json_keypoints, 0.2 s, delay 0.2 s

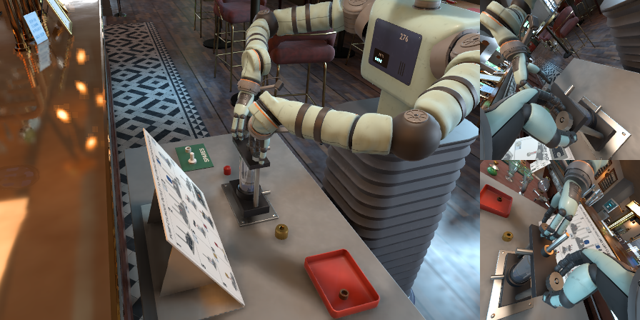R 480 -64 212, -1 -1 -100, 72 70 -1, 38, tips 13 14 105, 20 65 106, 5 65 105. L 480 63 212, 0 1 -100, 7 100 1, 38, tips 13 -14 105, 20 -65 105, 5 -64 105. Base. Camera 783 818 750, -26 -78 -56, -95 31 1
{"right": {"points": [480.7, -62.8, 332.3, 459.1, -83.9, 212.6, 501.0, -43.2, 212.1], "thumb": [13.0, 13.5, 104.5], "index": [19.8, 64.5, 105.7], "middle": [5.3, 64.5, 105.3]}, "left": {"points": [479.6, 61.7, 331.6, 481.6, 91.9, 211.9, 477.8, 33.6, 211.4], "thumb": [12.8, -13.7, 104.5], "index": [20.3, -65.1, 105.1], "middle": [5.3, -64.4, 105.3]}, "base": [0.0, 0.0, 0.000]}

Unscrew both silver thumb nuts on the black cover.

{"right": {"points": [481.2, -63.4, 332.5, 451.8, -61.0, 212.6, 510.2, -65.5, 212.5], "thumb": [13.3, 12.9, 104.6], "index": [20.1, 63.9, 105.7], "middle": [5.3, 64.6, 105.2]}, "left": {"points": [479.7, 60.3, 332.2, 502.4, 78.4, 212.2, 456.6, 43.0, 212.2], "thumb": [12.8, -13.9, 104.6], "index": [20.3, -65.7, 105.1], "middle": [5.3, -64.3, 105.4]}, "base": [0.1, 0.2, 0.000]}
